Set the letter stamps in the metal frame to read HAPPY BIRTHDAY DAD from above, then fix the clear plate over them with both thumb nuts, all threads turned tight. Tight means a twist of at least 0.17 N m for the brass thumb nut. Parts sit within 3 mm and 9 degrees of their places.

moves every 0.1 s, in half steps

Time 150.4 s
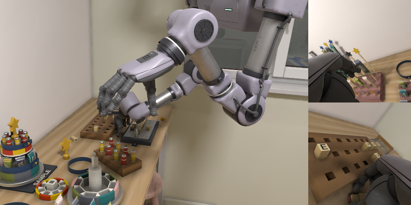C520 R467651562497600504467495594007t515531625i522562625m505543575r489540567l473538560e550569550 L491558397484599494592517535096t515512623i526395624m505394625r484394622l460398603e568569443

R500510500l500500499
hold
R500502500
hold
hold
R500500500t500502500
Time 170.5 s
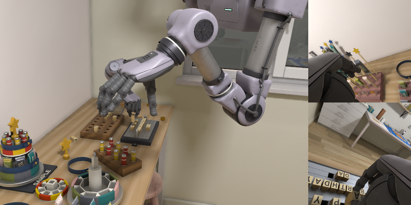C520 R483633573504600498585496448004t514533624i521559626m505545563r488543555l472540551e531554593 L491558397484599494592517535096t515512623i526395624m505394625r484394622l460398603e568569443

R502542496502490500500
R500526496
R500512500
hold
hold
hold
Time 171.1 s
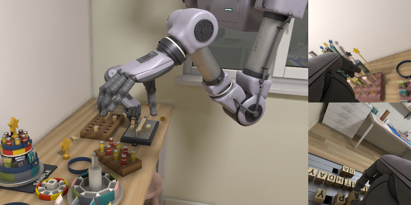C520 R483638573504600499586496450004t514533624i521559626m505545563r488543555l472540551e530558587 L491558397484599494592517535096t515512623i526395624m505394625r484394622l460398603e568569443

R500504498498502500500
R500508498496502500500
R500510498
R500512498498502500500
R498512500
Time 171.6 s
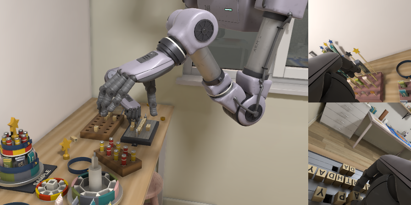C520 R483641572504600497586495449004t514533624i521559626m505545563r488543555l472540551e529559586 L491558397484599494592517535096t515512623i526395624m505394625r484394622l460398603e568569443

R500510502
R500510500
R500512500
R500512500
R500510500
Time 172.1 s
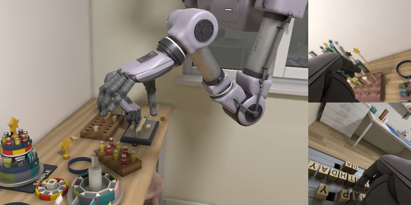C520 R483644572504600497586495449004t514533624i521559626m505545563r488543555l472540551e528559584 L491558397484599494592517535096t515512623i526395624m505394625r484394622l460398603e568569443

hold
hold
R500500500
hold
Rt503510497i499489496
R500502500t501503499i500496499
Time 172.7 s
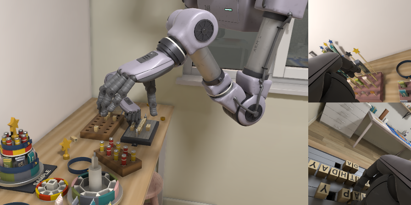C520 R483644572504600497586495449004t514533624i521559626m505545563r488543555l472540551e528560583 L491558397484599494592517535096t515512623i526395624m505394625r484394622l460398603e568569443

R500504500t500499500i500501500
R498502500
R498498500i500501500
R500492500t500499500
R502484500t500497500i500502500
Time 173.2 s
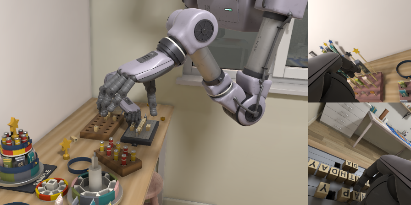C520 R483644572504600497586495449007t514531624i522561626m505545563r488543555l472540551e528560583 L491558397484599494592517535096t515512623i526395624m505394625r484394622l460398603e568569443

R500464500t500497500i500503500
R496446498500504500500m500500501r500500501
R484440495500520500500m500499505r500498505l500499504
R466448487500538500500t501500500m500498507r500499505l500498506
R439466476500558500500m500498508r500499505l500498507
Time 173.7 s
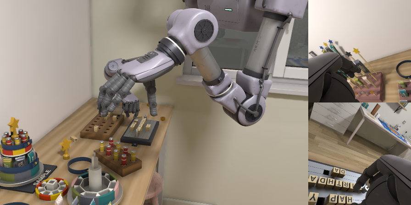C520 R479631571503600497577496437011t514529624i522564626m505544567r488541559l473538554e530554594 L492558397484599494592517535096t515512623i526395624m505394625r484394622l460398603e568569443

R417484467498574500500m500500506r500499505
R405496462498580500500m500500504r500499505l500500503
R397500460498584500500r500499504
R396502458498584500500
R397502460500584500500m500500501
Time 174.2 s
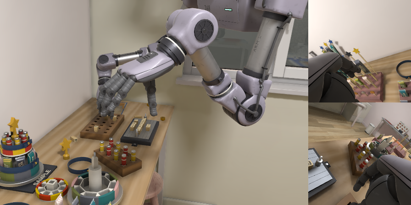C520 R454629561501600495515495401010t515529624i522564626m505543573r489540565l473538559e521553592 L491558397484599494592517535096t515512623i526395624m505394625r484394622l460398603e568569443

R397500460500584500500
R396500458500584502500
R401504460500582502500
R407510462500582502500
R425528469500580502500
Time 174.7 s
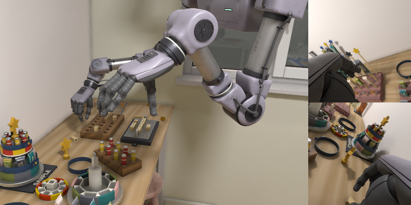C520 R427630550499600495441495419010t515529624i522564626m505543574r489540566l473538559e517559579 L491558397484599494592517535096t515512623i526395624m505394625r484394622l460398603e568569443

R447548478502574502500
R472562487502558502500
R490560494502538502500
R498544498502520502500
R500526498
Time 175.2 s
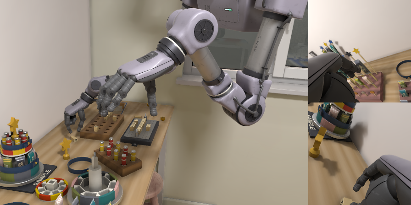C520 R419643547497600496411495454010t515529624i522564626m505543574r489540566l473538559e516564563 L492558397484599494592517535096t515512623i526395624m505394625r484394622l460398603e568569443

R500512500
hold
hold
R500512500t500499500i500502499
R498522500500502500500t500498500
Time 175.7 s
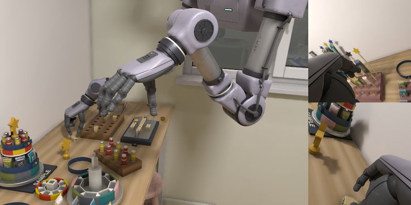C520 R419645547496600497411495454010t515529624i522564626m505543574r489540566l473538559e515564562 L491558397484599494592517535096t515512623i526395624m505394625r484394622l460398603e568569443

R496526498i500502500
R496528500
R498524500t500499500
R500516500
hold
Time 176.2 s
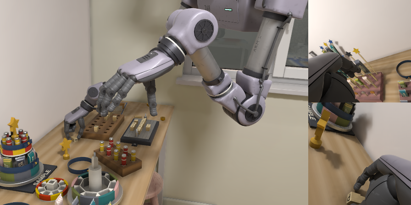C520 R418652547496600496411495455013t515527624i522566626m505543574r489540566l473538559e510562559 L491558397484599494592517535096t515512623i526395624m505394625r484394622l460398603e568569443

hold
hold
R502504500t500503500i500496500
R500506500t500504500i499494500
R500504500
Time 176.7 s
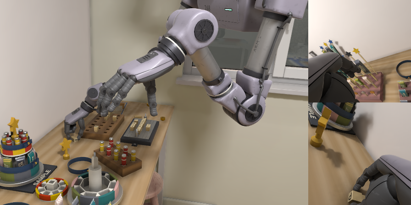C520 R418652547496600496411495455009t515529624i522562626m505543574r489540566l473538559e510562558 L491558397484599494592517535096t515512623i526395624m505394625r484394622l460398603e568569443

Rt500504501i499494500
Ri499494500
R500500500t500504500i499494500
R500492500t501504498i500495498
R502478500t501511496i499489495m500500497r500500498l500500498
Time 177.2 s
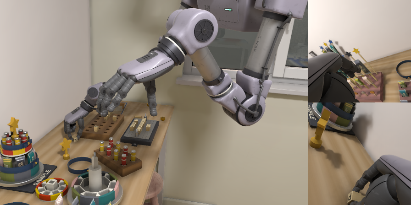C520 R419651547496600496411495455005t515531625i521558626m505543574r489540566l473538559e510562559 L491558397484599494592517535096t515512623i526395624m505394625r484394622l460398603e568569443

R500444502t502517494i499484492r500500497
R500412500500498500500t502518494i499484493m500500497l500500497
R504398500i499484493m500500497r500500497
R512400496500494500500t504517495m500500497r500500497l500500498
R536430489500484498500m500500497l500500498
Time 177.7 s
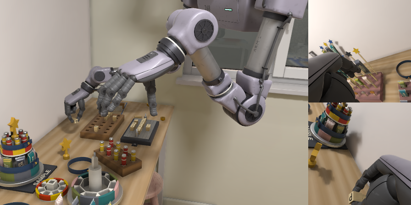C520 R421628546496600497412495452003t513532624i521557625m505543569r489540561l473538556e521564569 L491558397484599494592517535096t515512623i526395624m505394625r484394622l460398603e568569443

R561464482498474498500m500500497r500500497l500500498
R583486475498466500500
R595498472500460500500m500500497r500501497l500501498
R601502470500456498500
R601502472498456498500
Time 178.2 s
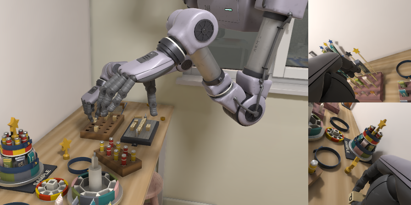C520 R444625539498600496434496425003t513532624i521557625m505543565r488541557l473539553e536563578 L491558397484599494592517535096t515512623i526395624m505394625r484394622l460398603e568569443

R601502472498456498500t505517494m500501498r500501499l500501498
R603502470498456498500
R601502468498456498500
R601502470498456498500
R601500470498456500500
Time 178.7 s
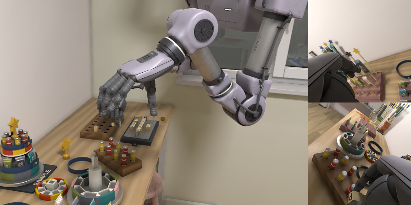C520 R472625531500600495469496405004t514532624i521557625m505544563r488542556l472539551e551561582 L491558397484599494592517535096t515512623i526395624m505394625r484394622l460398603e568569443

R603502470500456500500
R597512472500458498500
R589526473498462498500
R567556479498472498500
R541584488500482498500
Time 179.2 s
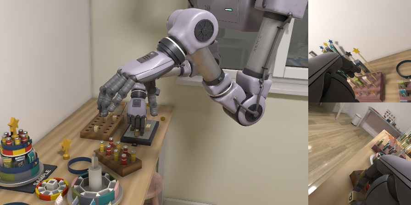C520 R495634525501600495501495400004t514532624i521557625m505544563r488542556l472539551e564562574 L492558397484599494592517535096t515512623i526395624m505394625r484394622l460398603e568569443

R518596495
R504590498
R500566500
R500536500t506517495m500501499r500501499l500501500
hold
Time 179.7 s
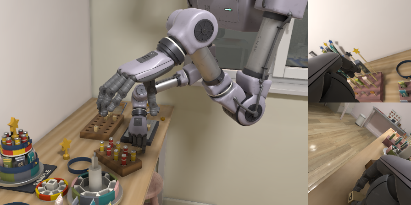C520 R496651525502600496503496400004t514532624i521557625m505545563r488543556l472540551e560566566 L491558397484599494592517535096t515512623i526395624m505394625r484394622l460398603e568569443

R500502500
R500500500
hold
hold
R500504500
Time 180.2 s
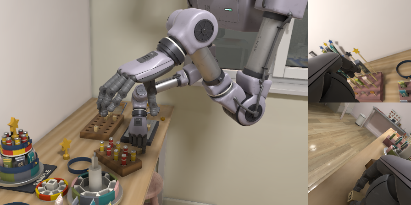C520 R496652525502600496503496400005t516532624i521557625m505545562r488543556l472540551e560566566 L491558397484599494592517535096t515512623i526395624m505394625r484394622l460398603e568569443

R500508500
R500508500
R500506500
R500500500t503517494
hold
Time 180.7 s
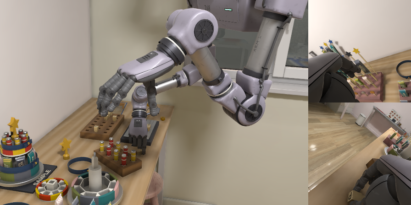C520 R496653525502600496503496400005t516532624i521557625m505545562r488543556l472540551e560566566 L491558397484599494592517535096t515512623i526395624m505394625r484394622l460398603e568569443

hold
hold
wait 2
Rt502513496i499488495
Rt501504499i500496499
Rt500499500i500501500
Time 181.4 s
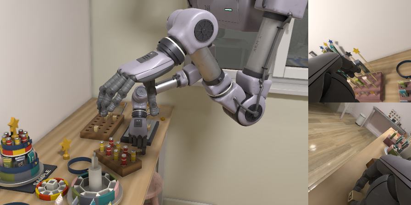C520 R496653525502600496503496400006t515531624i521558626m505545562r488543556l472540551e560566566 L491558397484599494592517535096t515512623i526395624m505394625r484394622l460398603e568569443

hold
Rt500499500
Ri500501500
Rt500497500i500503500
Rt501494500i501508500m500499503r500499503l500499502
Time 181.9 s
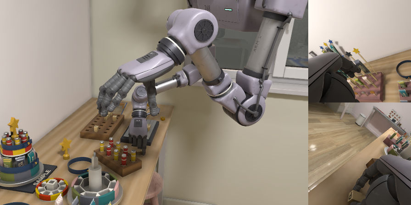C520 R496653525502600496503496400009t515529624i522561626m505545562r488543556l472540551e560566566 L491558397484599494592517535096t515512623i526395624m505394625r484394622l460398603e568569443

Rt501493500i501507500m500498507r500498506l500499504
Rt500493500i500504500m500499508r500498507l500499504
Rm500499507r500498506l500499505
R500492500498500502500m500500505r500499505l500499504
R502484500496498506500l500499504
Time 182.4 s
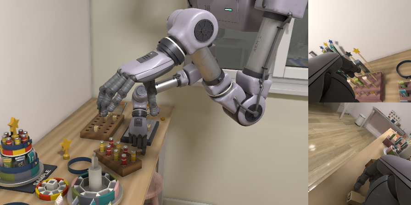C520 R496651524501600495503495400019t515522624i522566626m505543573r489540565l473538558e560566566 L491558397484599494592517535096t515512623i526395624m505394625r484394622l460398603e568569443

R506478504493498518500t500502501m500500502l500499502
R510474504489500530500t500504501
R518478507484502541500t500505500
R520484507480500551500
R520492507478500555500
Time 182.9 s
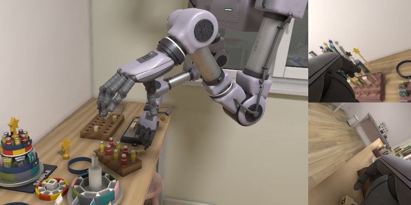C520 R498646525466592481508483402014t515526624i522566626m505543574r489540566l473538559e572559575 L492558397484599494592517535096t515512623i526395624m505394625r484394622l460398603e568569443

R516500507480500551500
R514504507484500541500
R510504506489500530500
R504502502493500516500
R500500500
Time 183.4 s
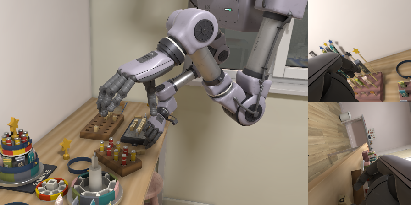C520 R500646526441576473513475404014t515527624i522566626m505543574r489540566l473538559e575554583 L491558397484599494592517535096t515512623i526395624m505394625r484394622l460398603e568569443

hold
hold
R492508496500502500500
R486518493
R488524492500504500500
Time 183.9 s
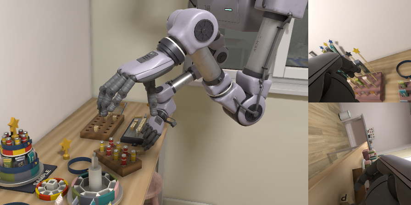C520 R498648525441576473512475404014t515527624i522566626m505543574r489540566l473538559e573556582 L491558397484599494592517535096t515512623i526395624m505394625r484394622l460398603e568569443

R492524496
R496518500
R498514500
hold
hold
hold
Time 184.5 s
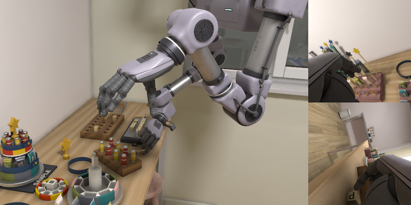C520 R497652525441576474511475404013t515527624i522566626m505543574r489540566l473538559e571558579 L491558397484599494592517535096t515512623i526395624m505394625r484394622l460398603e568569443

R502504500t501502500i500496500
R502506500t500503500i499495500
R500504500i499495500
Rt502503501i500495500
Rt502504501i500495500
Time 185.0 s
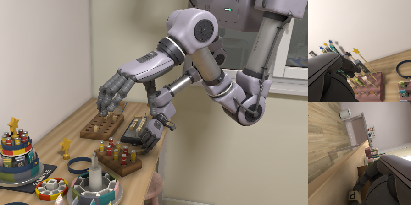C520 R497652525441576474511476404007t513530624i522560626m505543574r489540566l473538559e571558579 L491558397484599494592517535096t515512623i526395624m505394625r484394622l460398603e568569443

Rt502504500i500494500
R500498500
R500488500t502507498i499493497
R500468500t502513496i499488494m500500497r500500497l500500498
R500448500t501511497i499491496
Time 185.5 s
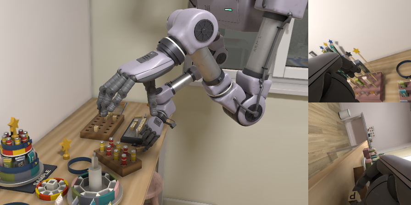C520 R497647525441576474511475404004t514532624i521557625m505543572r489540564l473538558e573557580 L491558397484599494592517535096t515512623i526395624m505394625r484394622l460398603e568569443

R500438500502502498500t501508498i499493498m500500497r500500497l500500497
R500440498502504492500m500500497r500500497
R498456496505508480500t502509498i499491497m500500497l500500498
R494476496509514466500t502511497i499489496m500500497r500500497l500500498
R490488496512522454500t503513496i499487495m500500497r500501497l500500498
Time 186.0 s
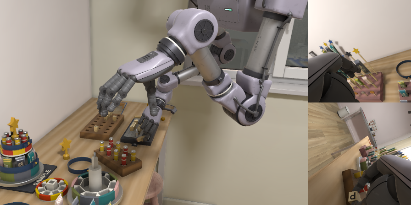C520 R497636525456588483499480402004t513532624i521558626m505543568r489540560l473538555e581553580 L492558397484599494592517535096t515512623i526395624m505394625r484394622l460398603e568569443

R488496496512526446500t503515495i499486494m500500497l500501498
R488498498512526442500t504516495i499484493m500500497r500501497l500501498
R488500500508526440500m500500497r500501498l500501498
R490500502504526440500t504516495m500501498l500501498
R490502502502526440500t504514496i499487495m500501498r500501499
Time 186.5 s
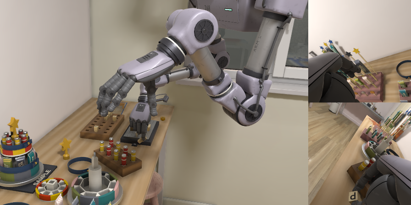C520 R497636525505600494469496405003t513532624i521557625m505544564r488542557l472539552e573560572 L491558397484599494592517535096t515512623i526395624m505394625r484394622l460398603e568569443

R490504502500526440500t503509498i499492497m500501499r500501499l500501499
R488504502496526440500t503508498m500501499l500501499
R490504504492526442500t503507498i500493497
R492506506490524442500t502508498i499492497
R494510506488524443500t502507498i499493497m500500501
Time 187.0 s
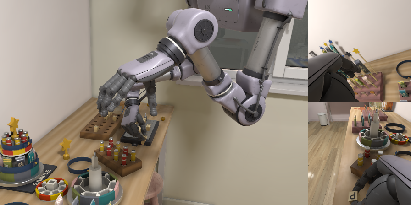C520 R496637525556581482450515414005t513532624i521558625m505545562r488543556l472540551e554564574 L491558397484599494592517535096t515512623i526395624m505394625r484394622l460398603e568569443

R494514504488522451500t502509498i499491497
R496524504489516466500t502508498i499493498
R498532502493510478500
R500536500i499492497
R500534500t502510497i499490496
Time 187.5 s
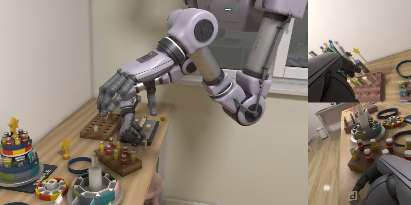C520 R496644525571564470446522419005t513532624i521558625m505545563r488543556l472540551e541566572 L491558397484599494592517535096t515512623i526395624m505394625r484394622l460398603e568569443

R500524500t502508498i499491497m500500499
R500514500i499493497
Rt502507498r500500501l500500501
R500502500500500500500m500500501
hold
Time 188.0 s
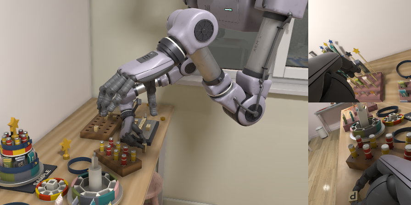C520 R496647525571564470446521419005t513532624i521558625m505545563r488543557l472540551e539566570 L491558397484599494592517535096t515512623i526395624m505394625r484394622l460398603e568569443

hold
hold
R500504500
R500506500
R500508500
R500508500
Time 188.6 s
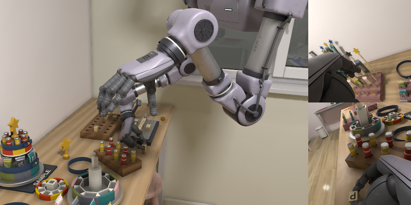C520 R496648526571564470446521419005t513532624i521558625m505545564r488543557l472540552e539566570 L491558397484599494592517535096t515512623i526395624m505394625r484394622l460398603e568569443

R500506500
R500500500
Rt502510498i500492498
Rm500500499r500500499
Rl500500499
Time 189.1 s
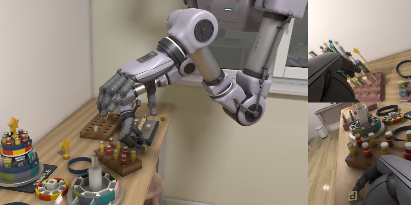C520 R496648526571564470446521419005t514532624i521558626m505545563r488543556l472540552e538566569 L491558397484599494592517535096t515512623i526395624m505394625r484394622l460398603e568569443

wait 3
Rt501504499i500496499
Rt500499500i500501500
hold
Rt500499500i500501500
Rt500499500i500501500
Rt500498500i500501500
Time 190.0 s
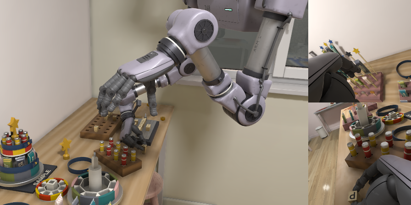C520 R496648526571564470446522419008t513530624i522560626m505545563r488543556l472540551e538566569 L491558397484599494592517535096t515512623i526395624m505394625r484394622l460398603e568569443

Rt500495500i500506500m500500501r500500501l500500501
Rt501496500m500499505r500499505l500499504
Rt501498500m500500506
Rt501500500m500500506r500499505l500499504
Rm500500506r500499505l500499504
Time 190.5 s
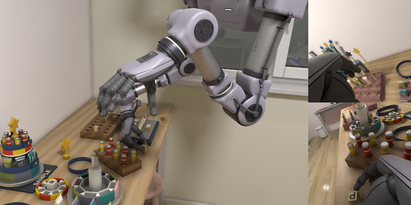C520 R496648526571564470446521419014t514526624i522566626m505545569r488542561l473539555e539566569 L491558397484599494592517535096t515512623i526395624m505394625r484394622l460398603e568569443

Rm500499505r500499505l500499504
R500496500500500502500m500499504r500499504l500499504
R500488500502502504500
R502480500505502514500
R504472500511500530500t501500500
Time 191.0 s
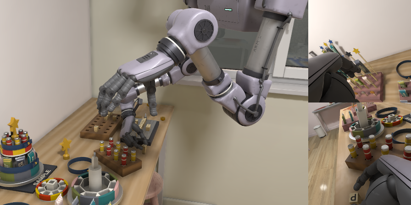C520 R496646525567568471444520420014t514526624i522566626m505543574r489540566l473538560e543566572 L491558397484599494592517535096t515512623i526395624m505394625r484394622l460398603e568569443

R510468500516500547500
R512470498522500561500
R512478498523500567500
R512488498523500567500
R510494500520500557500
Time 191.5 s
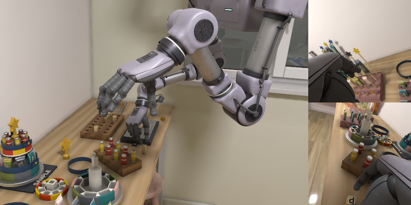C520 R497640526520597488438503422014t515526625i522566626m505543574r489540566l473538560e572561571 L491558397484599494592517535096t515512623i526395624m505394625r484394622l460398603e568569443

R508498502516500543500
R504500502511500528500
R504502500
hold
hold
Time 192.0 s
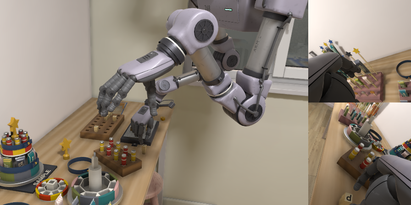C520 R497640527498600495438495422014t515526625i522566626m505543574r489540566l473538560e582558565 L491558397484599494592517535096t515512623i526395624m505394625r484394622l460398603e568569443

hold
R502508496500502500500
R502516492500506500500
R502522492
R500522496
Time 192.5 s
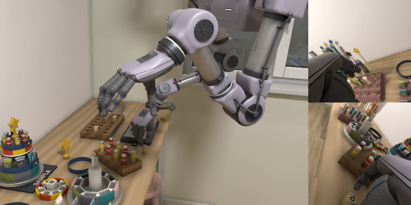C520 R497643526498600495436495424014t515526625i522566626m505543574r489540566l473538560e582559563 L492558397484599494592517535096t515512623i526395624m505394625r484394622l460398603e568569443

R500514498500502500500
R500510500
hold
hold
hold
Rt500502500i500497500
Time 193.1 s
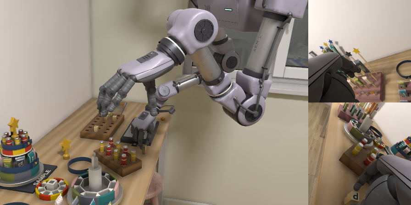C520 R497646526498600495435495424014t515526625i522566626m505543574r489540566l473538560e581559562 L491558397484599494592517535096t515512623i526395624m505394625r484394622l460398603e568569443

R500502500t500506500i500494500
R500504500i500494500
Rt500505500i500493500
Rt500505500i500493500
R500498500t500503499i500495498
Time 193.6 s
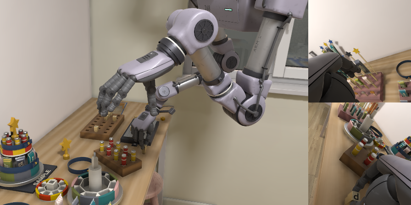C520 R497646526498600495435495424005t515531625i521559627m505543574r489540566l473538560e581559562 L491558397484599494592517535096t515512623i526395624m505394625r484394622l460398603e568569443

R500494500t501509497i499491496m500500498r500500498l500500498
R500484500t502515495i499487494m500500497r500500497
R500464500i499487494m500500497l500500497
R500444500500498500500t502515495i499486494m500500497r500500497
R500434506500490500500m500500497r500500497l500500498
